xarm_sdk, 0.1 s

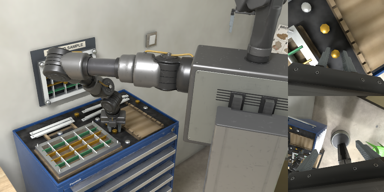R 488 12 497, 0 0 -100, 0 -100 0, 110. L 288 533 19, 33 8 -94, 24 -97 0, 34. Base. Camera -797 114 850, 85 22 -49, 26 -96 3
right.set_servo_cartesian([488.4, 11.8, 497.1, -179.9, 0.0, -0.1])
right.set_gripper_position(850)
left.set_servo_cartesian([287.5, 532.9, 19.4, 179.8, -20.0, 14.2])
left.set_gripper_position(265)
base.move(0.0, 0.0, 0.0)

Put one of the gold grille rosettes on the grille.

right.set_servo_cartesian([488.5, 11.7, 497.0, -179.9, 0.0, -0.1])
left.set_servo_cartesian([287.5, 533.1, 19.1, 179.8, -20.0, 14.2])
left.set_gripper_position(3)
